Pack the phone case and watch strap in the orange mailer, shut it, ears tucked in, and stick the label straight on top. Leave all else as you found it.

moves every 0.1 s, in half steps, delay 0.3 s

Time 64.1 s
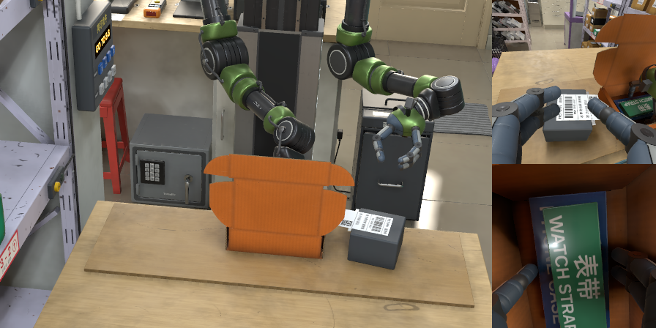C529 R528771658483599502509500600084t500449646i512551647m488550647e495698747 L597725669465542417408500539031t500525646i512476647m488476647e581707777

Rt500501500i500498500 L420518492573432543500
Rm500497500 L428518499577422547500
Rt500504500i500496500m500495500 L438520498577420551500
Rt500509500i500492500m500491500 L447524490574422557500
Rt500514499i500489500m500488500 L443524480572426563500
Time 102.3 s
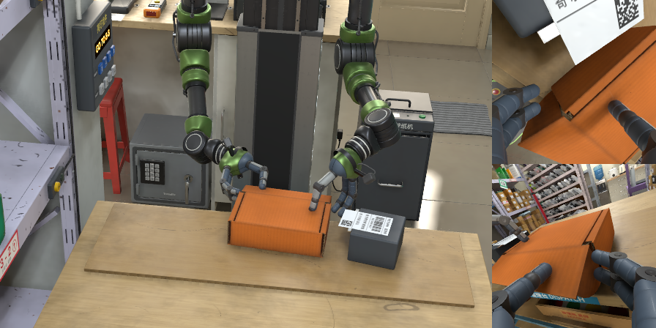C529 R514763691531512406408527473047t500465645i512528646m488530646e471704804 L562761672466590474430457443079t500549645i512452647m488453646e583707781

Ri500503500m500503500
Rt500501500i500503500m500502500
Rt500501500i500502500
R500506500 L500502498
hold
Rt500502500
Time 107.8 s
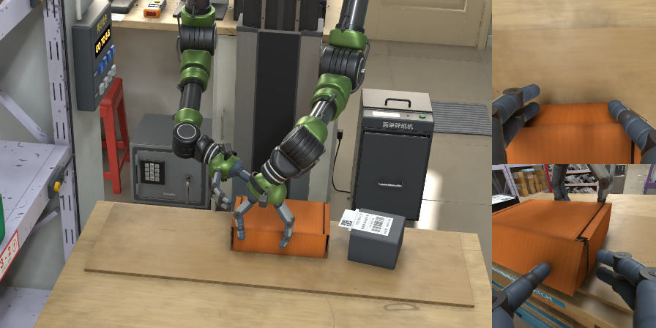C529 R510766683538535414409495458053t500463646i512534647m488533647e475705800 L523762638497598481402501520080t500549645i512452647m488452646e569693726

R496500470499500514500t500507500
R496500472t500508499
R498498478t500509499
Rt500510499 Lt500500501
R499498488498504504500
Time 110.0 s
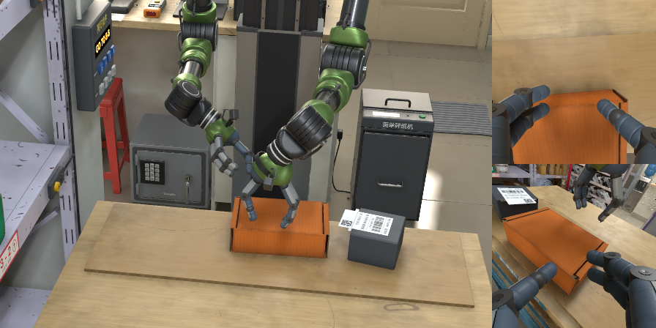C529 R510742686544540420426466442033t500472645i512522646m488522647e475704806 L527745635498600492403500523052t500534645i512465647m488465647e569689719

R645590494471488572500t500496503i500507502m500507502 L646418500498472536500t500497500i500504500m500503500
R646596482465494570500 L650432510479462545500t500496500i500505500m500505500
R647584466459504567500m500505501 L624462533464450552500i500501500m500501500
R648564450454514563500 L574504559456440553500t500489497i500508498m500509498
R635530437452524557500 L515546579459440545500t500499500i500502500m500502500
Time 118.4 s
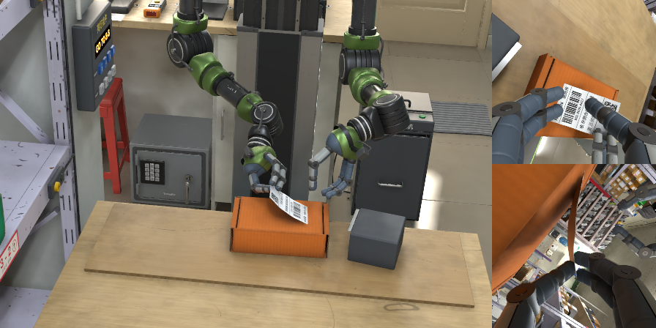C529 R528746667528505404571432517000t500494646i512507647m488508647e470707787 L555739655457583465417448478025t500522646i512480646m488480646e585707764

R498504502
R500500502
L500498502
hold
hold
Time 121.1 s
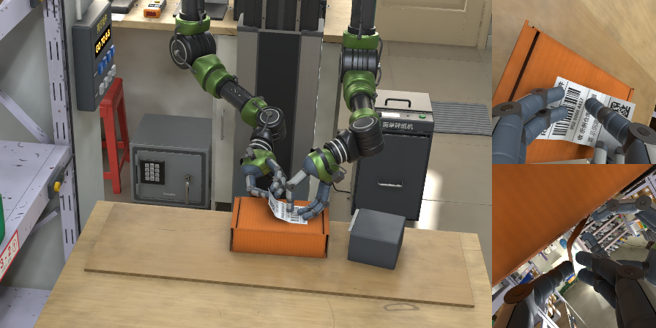C529 R527750667526512404584448516003t500491646i512511647m488512647e472707784 L544754656458583464417448478021t500522646i512481646m488486644e584707765

Li500499500m500483505
Lm500482506
R496498502 Lm500480506
R490498501t500501500 L496512502m500479506
R484500503 Lm500478505
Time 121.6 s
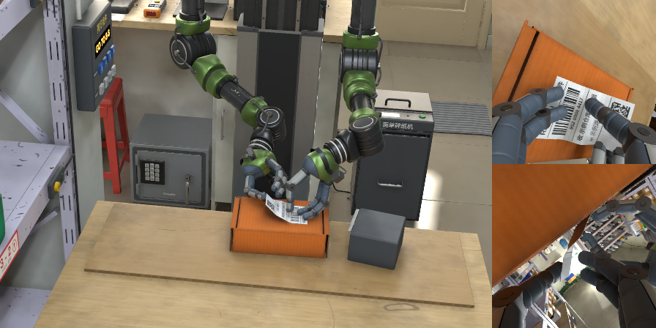C529 R527750667526512404584448517015t500482645i512513647m488514647e472707784 L544754656458583464417448478022t500522646i512480646m488486644e584707765

R478500502t500502501 Lm500477505
R474498504 Lm500476505
R470498504t500501500 L498512502498500500500m500475506
R466498506t500501500 Lm500474505
R462500503 Lm500474505
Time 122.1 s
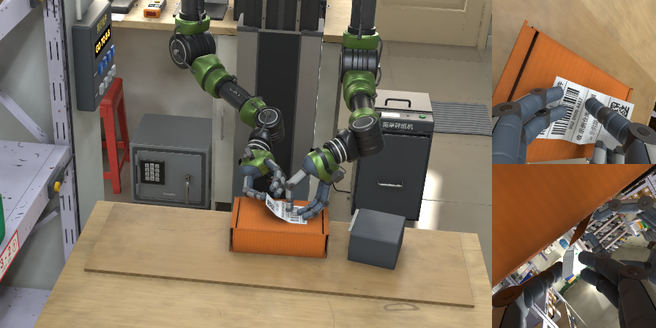C529 R526750667527512404584448517013t500483645i512513647m488514647e471707785 L543754656457583465417448478022t500522646i512480646m488485645e584707765

R458500501 Lm500474505
R466500502 Lm500473505
Lm500472504
hold
Lm500471504
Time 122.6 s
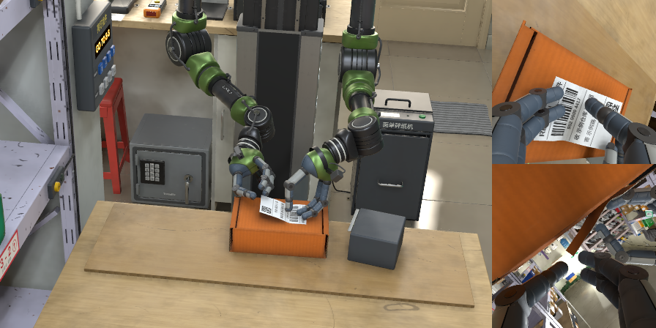C529 R519750668526512404584448516012t500485646i512513647m488514647e469707789 L543753656458583464417448478023t500522646i512480646m488483646e584707765

Lm500471504
Lm500470504
L502516504
R502500498 Lm500469504
R502502496
Lm500468504
Lm500467504
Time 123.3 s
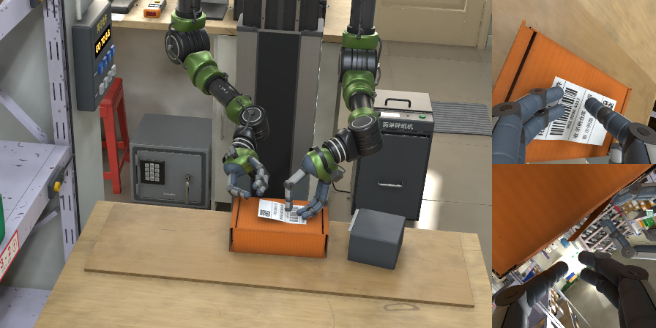C529 R516750668526512404584448516012t500485646i512513647m488514647e468706790 L543753656457583464417448478024t500522646i512480646m488482646e584707765

R502500498 Lm500467503
Lm500466503
hold
Lm500465503
R490496505 L502510504
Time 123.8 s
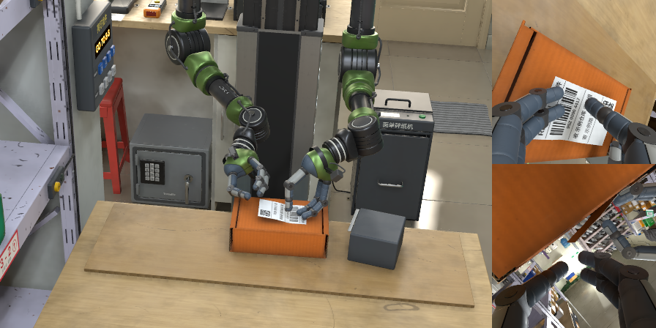C529 R516750668526512404584448516012t500485646i512513647m488514647e468706790 L543753656457583464418448478024t500522646i512480646m488482646e584707765

R467490514 L502500504m500465503
R444480530 L504490504m500465503
R430468549 L504480504m500466503
R425456565 L484478505
R425446573 L445480506m500477501
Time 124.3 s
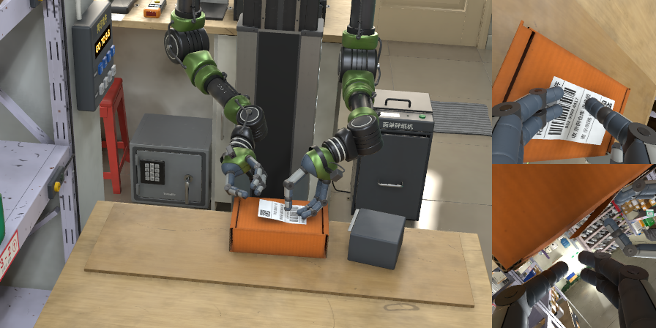C529 R514749669526512404584448516012t500485646i512513647m488514647e467706791 L543753656457583464418448478026t500522646i512480646m488478647e584707765

R429442573 L409488508m500485500
R435440568 L385502510m500495500
R450452555 L395516509m500505500
R470468534 L427530507m500511500
L462534505m500514500
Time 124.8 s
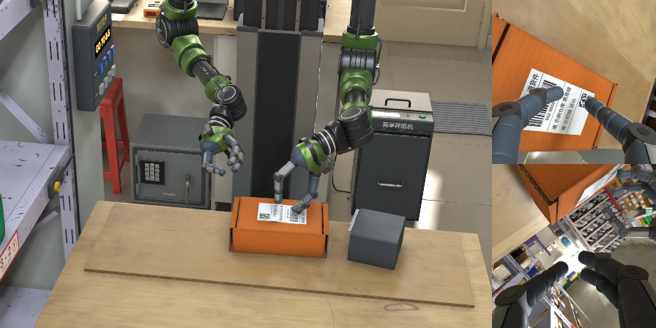C529 R499740681527512404584448516012t500485646i512513647m488514647e459702808 L535748656458583464417449478038t500522646i512479646m488453649e584707766

Lm500512500
L494512502m500508500
L498494500m500504501
R500500500 L518486499m500502501
L556486498m500502500
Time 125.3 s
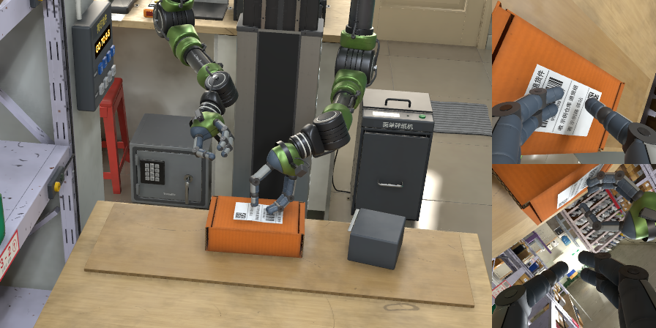C529 R494735687526512404584448516012t500485646i512513647m488514647e456698817 L523752657458583464417449478027t500522646i512479646m488476647e582707764

L572496499m500502499
L558510502
L530518502
L512516503m500500499
L502502502
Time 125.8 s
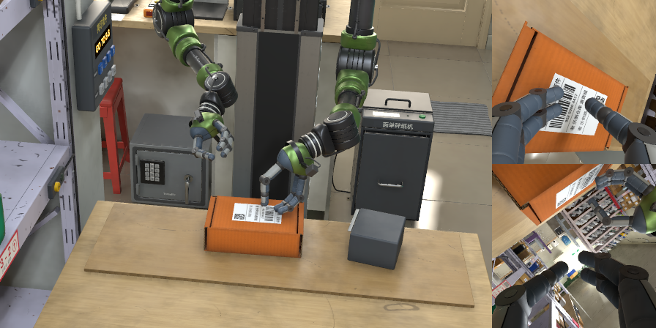C529 R494735686526512404584448516012t500485646i512513647m488514647e456698817 L530751656457583464417448478025t500522646i512479646m488479647e583707765

L500486502
L520480501
L560482500
L574496499
L558512500
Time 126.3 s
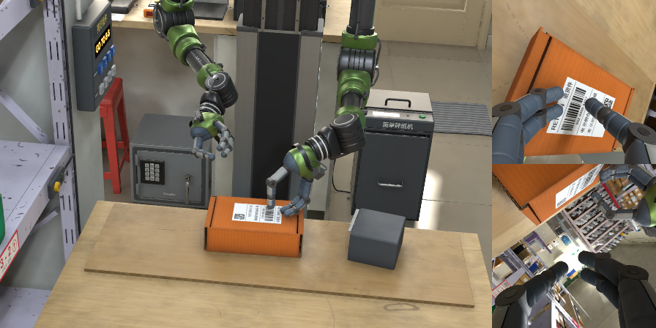C529 R494735686526512404584448516012t500485646i512513647m488514647e456698817 L533752657457583464417448478025t500522646i512479647m488480646e583707766

L530520500
hold
L502496502
L502470502
L515450511
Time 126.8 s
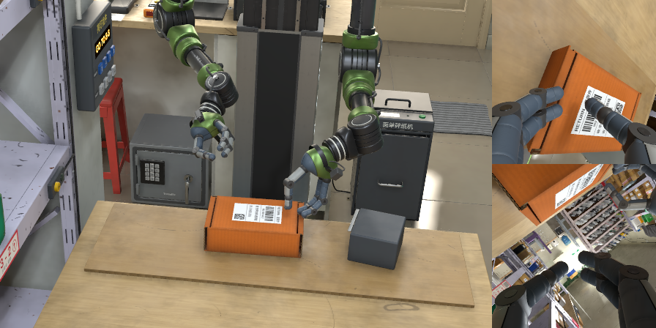C529 R494735686526512404584448516012t500485646i512513647m488514647e456698817 L543753656457583464418448478025t500522646i512479646m488480646e584707766

L542442525
L569440539
L591438550
L598440557
L598442557
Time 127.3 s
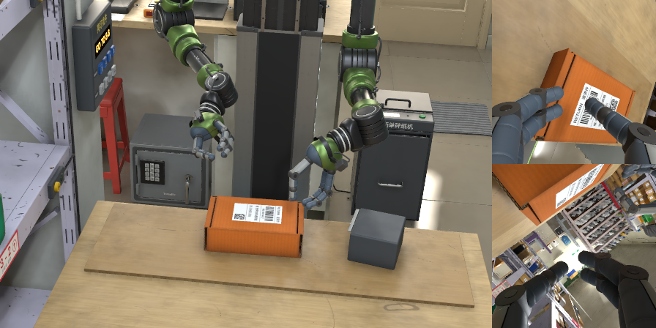C529 R494735686526512404584448516012t500485646i512513647m488514647e456698817 L547746658457583464417448478025t500522646i512479646m488480646e584707768

L579454546
L548472529
hold
hold
L502498502
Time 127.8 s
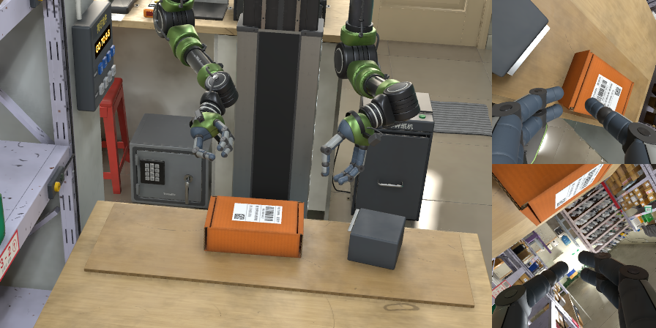C529 R494735687526512404584448516012t500485646i512513647m488514647e456698817 L565735668457583464418448478025t500522646i512479647m488480646e584707775

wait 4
R500498504
hold
hold
hold
Rt500497500i500504500m500503500 L470504492
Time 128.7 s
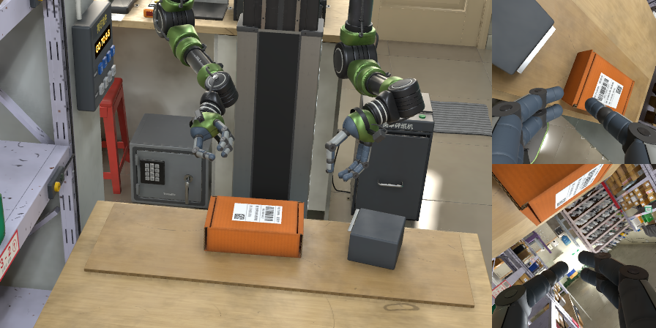C529 R494735687526512404584448516012t500485646i512513647m488514647e456698817 L566734669457583464417448478025t500522646i512479647m488480646e583707776

R500500502t500488500i500512500m500512500 L439510482
Rt500487500i500514500m500513500 L406514473
L386518468
L376518465
L372520465
L372520465
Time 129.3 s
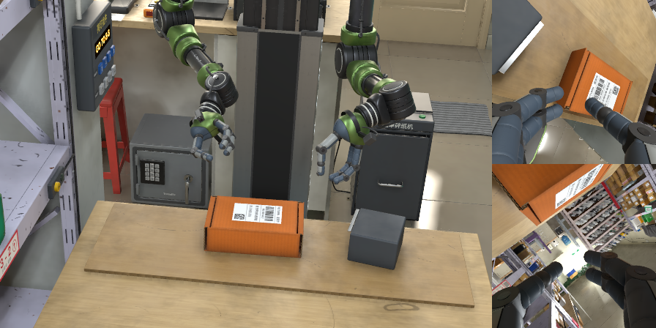C529 R494735687526512404584448516030t500476646i512522647m488523647e456698817 L559735666458583464417448478025t500522646i512479647m488480646e584707775

L372522467
L373524475
R500498502 L375528481
L382532492
L396536501
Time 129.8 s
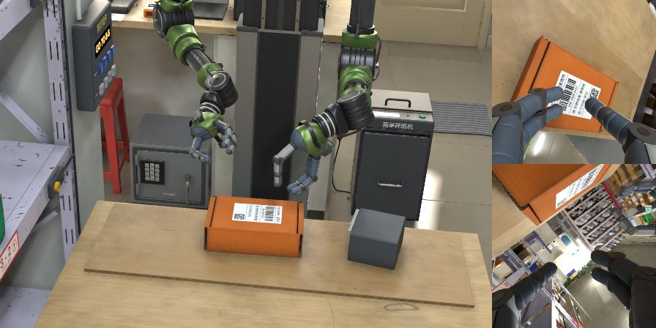C529 R494735687526512404584448516039t500471646i512528647m488528647e456698817 L533740659458583464417448478025t500522646i512479647m488480646e584707768

L423538505
L454542505
L480542503
L494538504
L500526504
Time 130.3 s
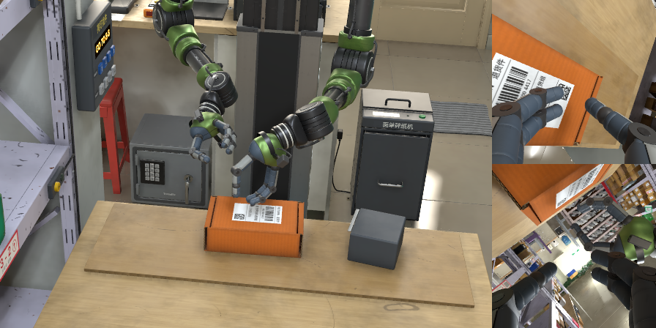C529 R494735687526512404584448516039t500471646i512528647m488528647e456698817 L511747656458583464417448478025t500522646i512479647m488480646e580706761

L500512502
L500492502
L506478502m500499501
L538478501m500499501
L570486499
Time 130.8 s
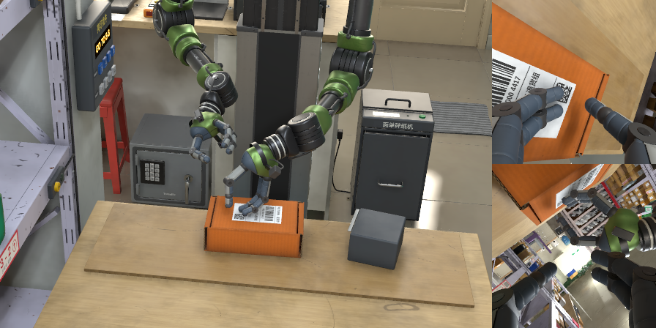C529 R494735687526512404584448516039t500471646i512528647m488528647e456698818 L508753657457583464417448478025t500522646i512479647m488481646e579706760

L568506499
L544520499
L518520501
hold
L500492502
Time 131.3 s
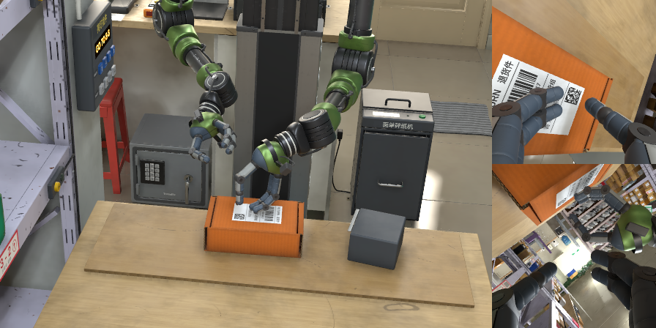C529 R494735687526512404584448516039t500471646i512528647m488528647e456698818 L516751656457583464417448478025t500522646i512479647m488479647e581706762

L506480502
L538478499
L570486497
L568506499
L544520501
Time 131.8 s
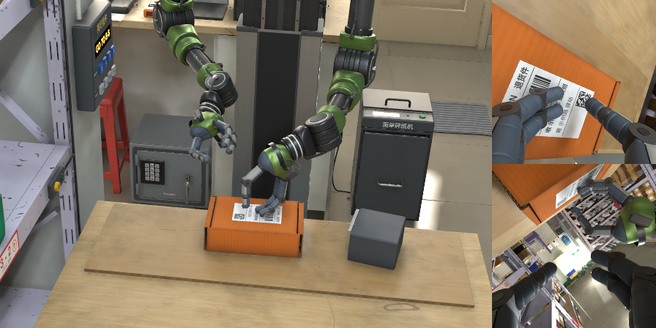C529 R494735687526512404584448516039t500471646i512528647m488528647e456698818 L518752656457583464417448478025t500522646i512479647m488480647e581707762

L518520501
L504510502
L500492502
L506480500
L534476498
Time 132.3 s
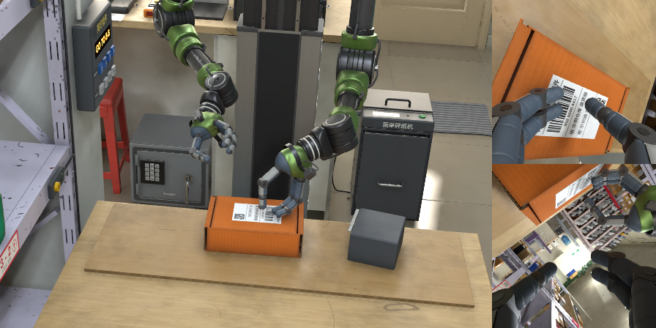C529 R494735687526512404584448516039t500471646i512528647m488528647e456698818 L528753656457583464418448478025t500522646i512479647m488480647e583707764

L562482498
L560490498
hold
hold
L504498502500502500500
